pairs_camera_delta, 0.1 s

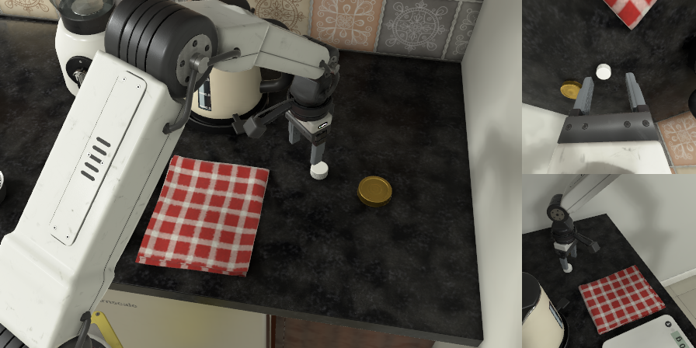R 75 -46 937, 0 62 78, -58 -64 51, 48. Camera 1681, -1 -62 -78

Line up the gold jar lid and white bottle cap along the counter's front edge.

position x=+26 y=+9 z=+14 rotation rx=+0.1 ry=+0.2 rz=-0.1
